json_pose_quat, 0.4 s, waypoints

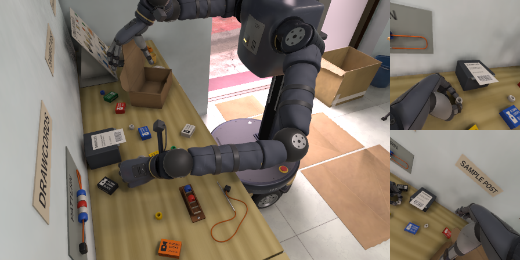R 588 86 229, 0 0 -100, 100 0 0, 96, tips 15 -12 123, 21 106 124, 4 106 125, -13 107 122, -28 104 102. L 653 317 19, 4 -70 -71, -100 -6 0, 4, tips 15 -32 124, 16 -59 125, 7 -44 68, -9 -40 60, -20 -39 55. Base. Camera 625 848 628, -23 -70 -68, -95 30 1
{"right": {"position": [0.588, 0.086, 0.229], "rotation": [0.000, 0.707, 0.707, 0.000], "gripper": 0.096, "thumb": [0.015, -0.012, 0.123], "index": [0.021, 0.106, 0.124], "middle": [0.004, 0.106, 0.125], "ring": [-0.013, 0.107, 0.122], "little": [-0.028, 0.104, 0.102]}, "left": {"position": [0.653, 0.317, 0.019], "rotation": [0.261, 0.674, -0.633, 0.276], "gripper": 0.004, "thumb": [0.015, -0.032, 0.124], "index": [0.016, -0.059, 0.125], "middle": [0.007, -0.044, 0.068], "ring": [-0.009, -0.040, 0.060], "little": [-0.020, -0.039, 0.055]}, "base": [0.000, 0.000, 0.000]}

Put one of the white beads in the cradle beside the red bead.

{"left": {"position": [0.637, 0.337, 0.043], "rotation": [0.209, 0.695, -0.652, 0.219], "gripper": 0.000, "thumb": [0.016, -0.042, 0.121], "index": [0.018, -0.049, 0.122], "middle": [0.007, -0.044, 0.064], "ring": [-0.010, -0.040, 0.057], "little": [-0.021, -0.039, 0.052]}}
